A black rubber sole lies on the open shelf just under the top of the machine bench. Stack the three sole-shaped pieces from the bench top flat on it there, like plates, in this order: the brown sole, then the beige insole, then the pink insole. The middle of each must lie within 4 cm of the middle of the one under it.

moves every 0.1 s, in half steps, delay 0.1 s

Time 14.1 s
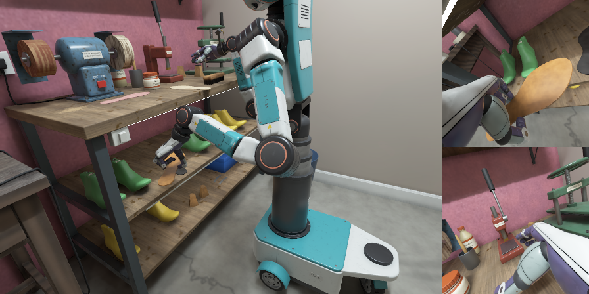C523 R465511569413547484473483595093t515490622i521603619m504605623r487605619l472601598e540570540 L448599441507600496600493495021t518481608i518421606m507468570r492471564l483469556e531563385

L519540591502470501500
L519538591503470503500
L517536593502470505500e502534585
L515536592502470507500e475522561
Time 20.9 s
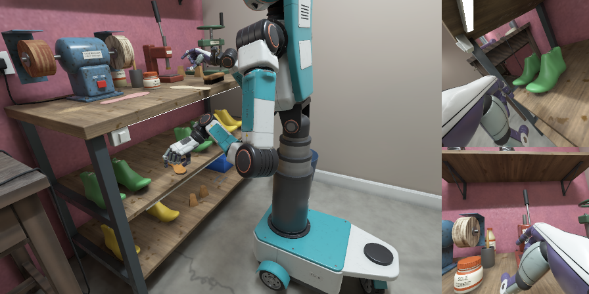C523 R454514555411544491464440571039t515507618i515587619m506537586r491531579l482533570e557572553 L446605461469595497580528553038t515491615i515414616m507463586r492469578l482468570e519573403

R486502472532482500500t500502501i500497499m500499500r500500499l500500501 L480468400489490507500e500460432
R488502475532482498500t501510500i501490498m500499497r500499497l501500498 L480468400490490505500e501456435
R491500476530480498500t500497498i500504498m500500501r501500500l500500501 L480466400490490503500e501452437
R495500477529478495500t500500499i500502501m500500501r500500499l500500501 L479462402489492501500e499450441
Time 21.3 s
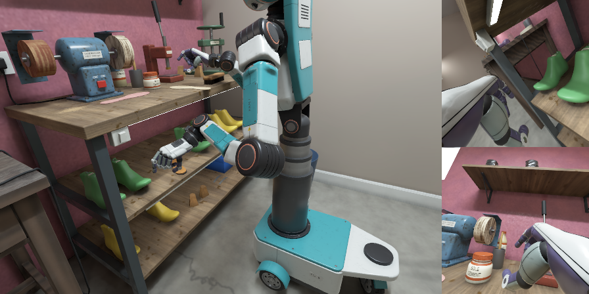C523 R451515548412546490455425549028t515514620i516579618m506536585r491531577l482532569e560569562 L441598439465593489575535556038t515491615i515414616m507463586r492469578l482468570e519564387

R496502480530478493500t500506498i500495500m500499498r500500497l501500499 L476456405489494501500e501446443
R496502480530478493500t501518498i501482499m500498496r500499496l502499496 L474450409491496501500e501440443
R498500480529478491500m500498496r500499496 L474444411491498501500e504436446
R500502481527478490500t501510498i501490498m500498496r500499496l502500496 L472440414492500499500e506436451
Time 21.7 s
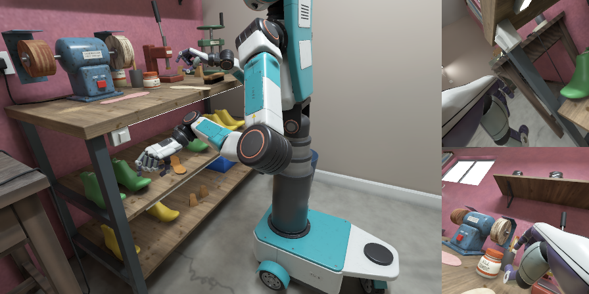C523 R450516543416554487445419519011t516525617i516569618m507534583r492530574l483531566e562560576 L435587415465591481572540557038t515491615i515414616m507463586r492469578l482468570e520551373

R502502482525476488500i501496499m500499496r500499496l501500496 L470432420492504499500e511438457
R503502484526476486500m500499496r500499496l501500496 L468426428494506500500e515442463
R505500485524476485500t498486496i499514496m500501503r500502506l500500503 L467418436494510500500e517446470
R505502485522476484500t499491490i499511491m500504508 L466412446494514500500e515450474
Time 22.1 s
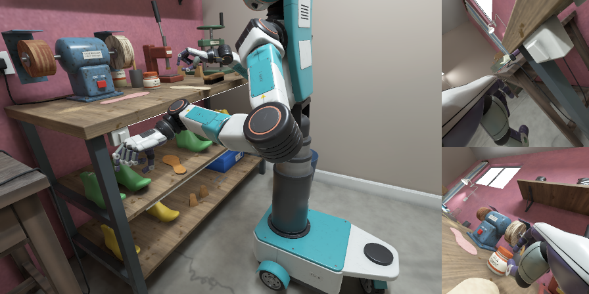C523 R451517539424564485437423493001t517532616i517563616m507533578r492529571l483531562e562546589 L428572398465591478575542552038t515491615i515414616m507463586r492469578l482468570e522538364

R505504487522474484500t500491490i499512491 L463406460496518501500e507454479
R506504489521474482500t500493495i500507493l499502506 L462402476496522501500e500460483
R508504488519474481500t499490502i499508502 L461400501496526501500e489480490
R508506488518474479500t499488509i499509509l499501504 L462402523497530501500e473494499
